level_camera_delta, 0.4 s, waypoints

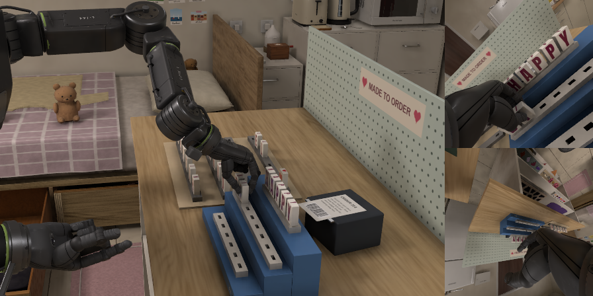R -134 401 649, 96 -26 13, 10 71 70, 29, tips 12 11 104, 12 68 105, 5 37 62, -9 34 56, -18 33 50. L 46 526 1056, 17 98 3, -96 17 -20, 7, tips 12 -32 103, 21 -51 105, 4 -52 104, -8 -36 47, -19 -35 43. Base. Camera 627, 0 38 92, 100 -1 0

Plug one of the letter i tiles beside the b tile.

R504501500500500500501t500500500i500500500m500500499r500500500l500500500 L502497500500500502493t508458467i495525487m500523487r500500500l500500501 B500500500
